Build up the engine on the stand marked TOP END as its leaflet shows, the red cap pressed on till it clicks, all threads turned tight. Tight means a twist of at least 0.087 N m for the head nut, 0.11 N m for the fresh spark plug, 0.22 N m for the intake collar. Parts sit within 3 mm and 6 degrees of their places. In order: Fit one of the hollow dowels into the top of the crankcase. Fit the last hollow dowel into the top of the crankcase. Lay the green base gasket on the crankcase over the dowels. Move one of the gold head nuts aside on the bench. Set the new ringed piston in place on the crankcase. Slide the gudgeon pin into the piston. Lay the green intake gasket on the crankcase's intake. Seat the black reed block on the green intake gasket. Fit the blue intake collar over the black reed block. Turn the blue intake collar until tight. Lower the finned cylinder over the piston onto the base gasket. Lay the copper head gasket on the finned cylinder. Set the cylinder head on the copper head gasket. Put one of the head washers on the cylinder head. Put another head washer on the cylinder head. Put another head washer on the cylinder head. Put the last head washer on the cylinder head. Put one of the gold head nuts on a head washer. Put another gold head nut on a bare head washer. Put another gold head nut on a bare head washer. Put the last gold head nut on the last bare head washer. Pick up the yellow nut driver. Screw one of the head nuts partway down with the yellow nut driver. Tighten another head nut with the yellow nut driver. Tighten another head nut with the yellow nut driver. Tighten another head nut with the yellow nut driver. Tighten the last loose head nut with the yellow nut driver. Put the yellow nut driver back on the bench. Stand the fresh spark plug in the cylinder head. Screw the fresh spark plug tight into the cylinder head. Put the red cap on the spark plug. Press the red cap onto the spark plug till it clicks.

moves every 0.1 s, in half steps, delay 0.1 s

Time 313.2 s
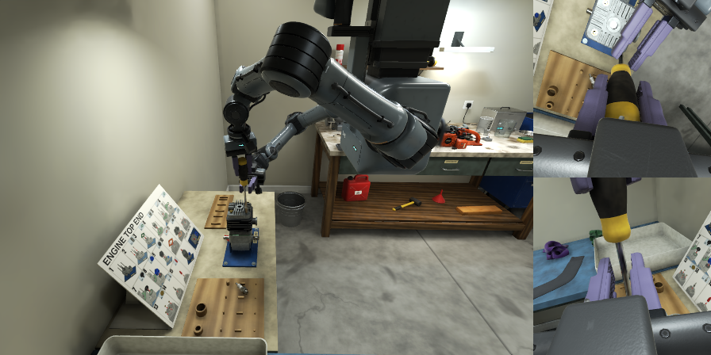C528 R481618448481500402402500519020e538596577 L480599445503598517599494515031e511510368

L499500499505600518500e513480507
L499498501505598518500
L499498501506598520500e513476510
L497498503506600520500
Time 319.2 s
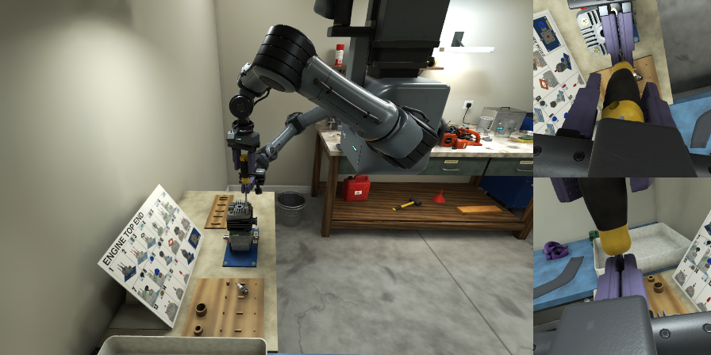C528 R481618448481500402402500519006e538596577 L481600451500600500592500461044e507510383

L501500501500390500500e501498501
L500500500500388500500e501496501
L500500500500390500500e501496501
L500500500500390500500e499500501
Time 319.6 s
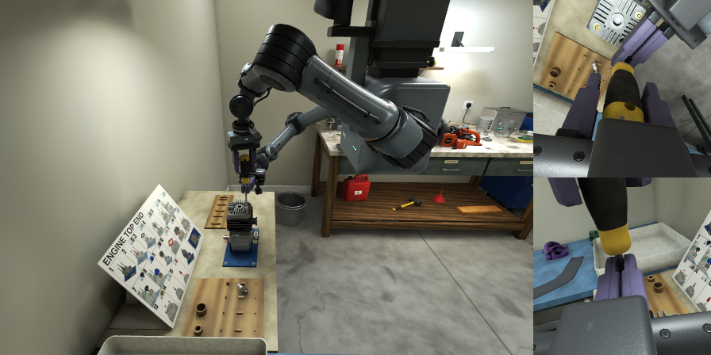C528 R481618448481500402402500519006e538596577 L481600451500600500590500543044e507510383

L500500500500390500500
L500500500500394500500e490518496
L500500500500412500500
L501500501500436500495e484534493
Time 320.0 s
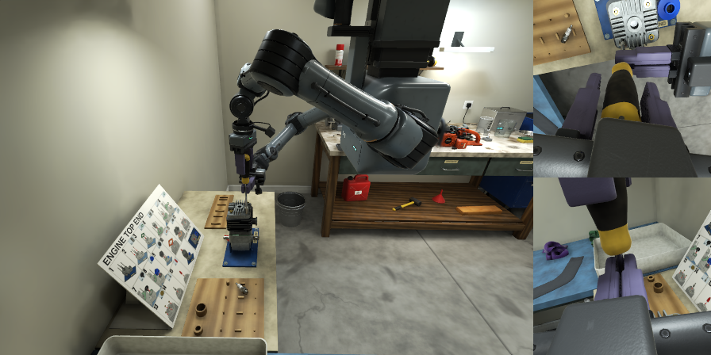C528 R481618448481500402402500519006e538596577 L481600451500600500533500595044e506512383

L500500500500466500500
L500500500500490500495
hold
L500502500500500500495
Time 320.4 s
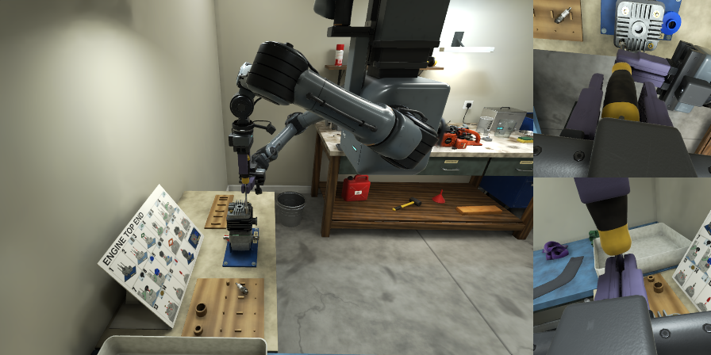C528 R481618448481500402402500519006e538596577 L481600451500600500511500599039e504516382

hold
L500500500500500500495
hold
L500500500500502500495
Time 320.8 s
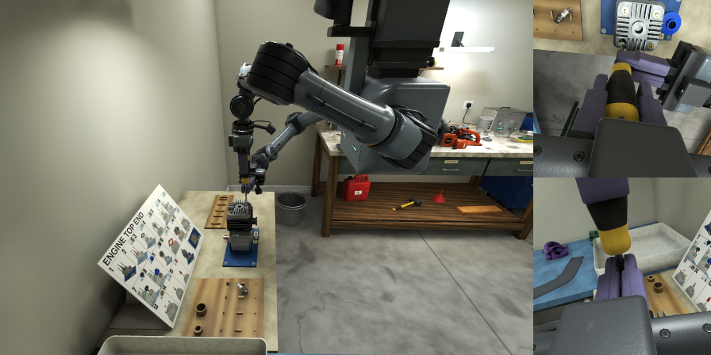C528 R481618448481500402402500519006e538596577 L481600451500600500511500599031e504517382

hold
L500500500500504500495
L500500500500522500500
L500500500500548500504e506486503
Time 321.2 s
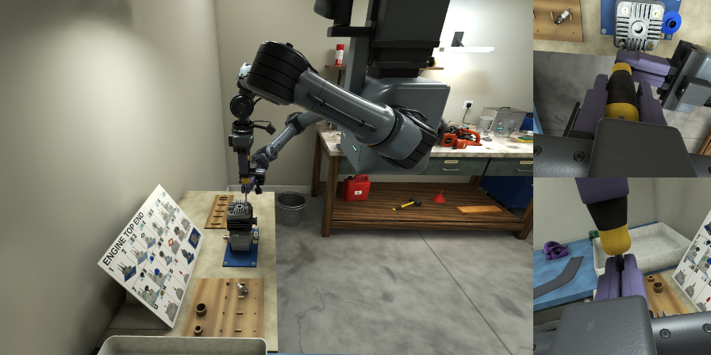C528 R481618448481500402402500519006e538596577 L481600451500600500514500599031e504516382

L500500500500578500500
L500500500500600500500
L500500500500608500500e513476507
L500500500500610500500
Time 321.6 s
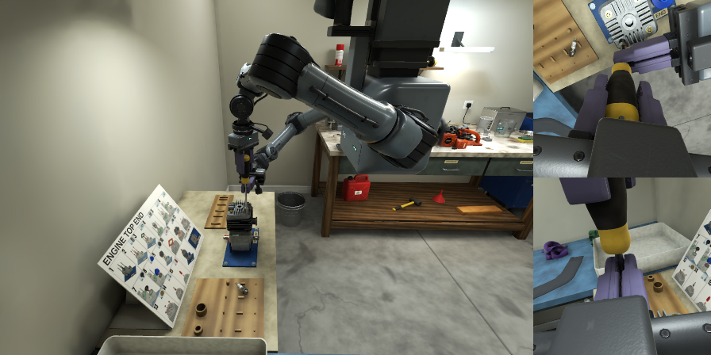C528 R481618448480500402402500520007e538596577 L481600451500600500570500572031e505514382

L500500500500610500500
L500500500500612500500e514476511
L500500500500612500500
L500500500500610500500
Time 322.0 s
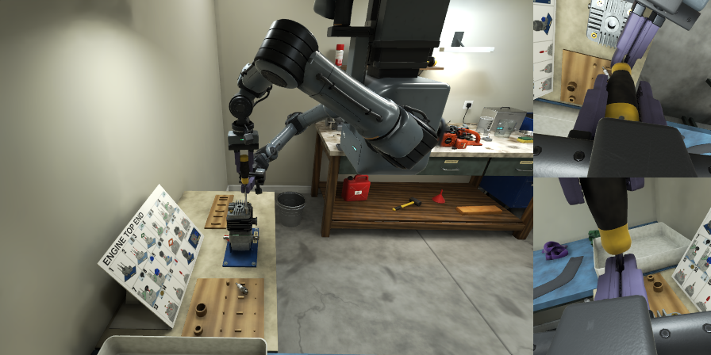C528 R481618448480500402402500520006e538596577 L481600451500600500600500496031e508508384

L500500500500610500500e516474512
L500500500499610501500
L500500500499612501500
L500500500500612500500e517476514
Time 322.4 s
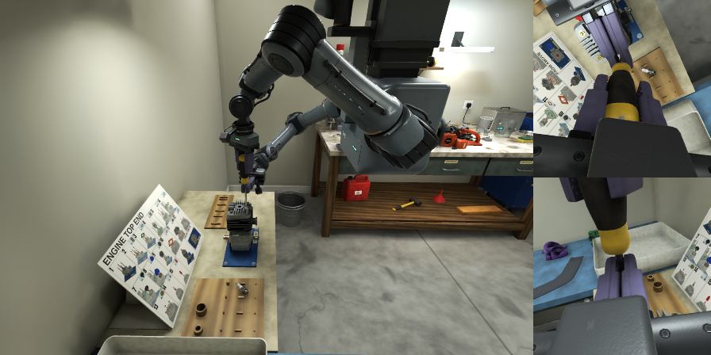C528 R481618448480500402402500520006e538596577 L481600451500600500565500424031e511503386

L499500499500610500500
L500500500500610500500
L500500500500612500500e520474519
L500500500500612500500
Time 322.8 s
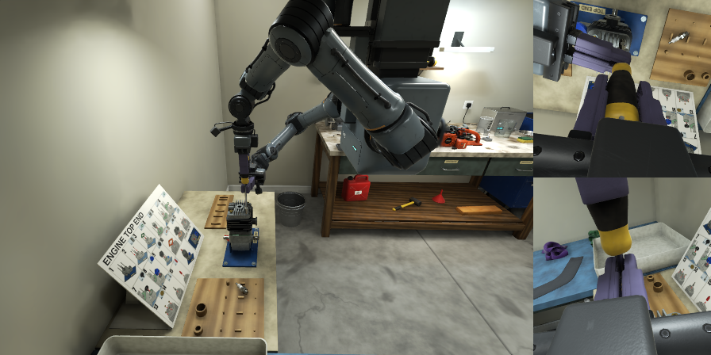C528 R481618448480500402402500520007e538596577 L481600451501600500486500401031e515498389

L500500500501610501500
L499500501501610501500
L499500501500610500500
L500500500499612501500e509494508
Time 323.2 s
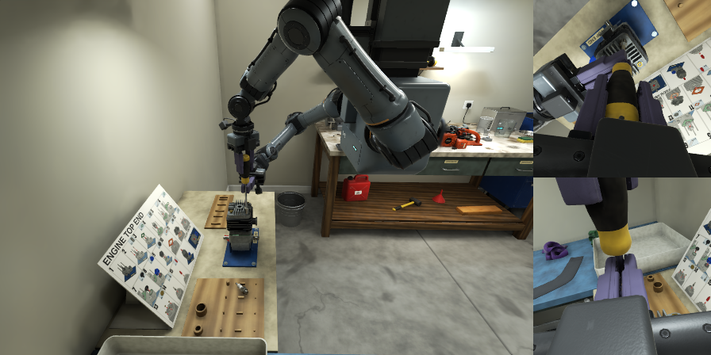C528 R481618448480500402402500520006e538596577 L481600451501600500417501444031e519494393

L499500499501612501500
L499500499501610501500e500500497
L499500501501610501500e496502496
L499500501501612501500e500500500
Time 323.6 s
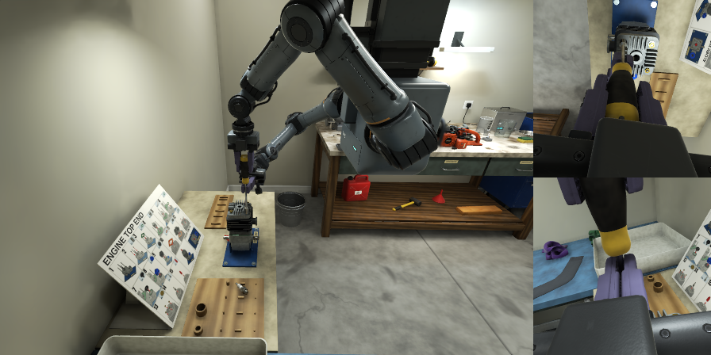C528 R481618448481500402402500519006e538596577 L481600450501600500403501524031e520492394

L499500501501612501500e499500499
L499500501501610501500
L499500501503610500500
L500500500503608500500
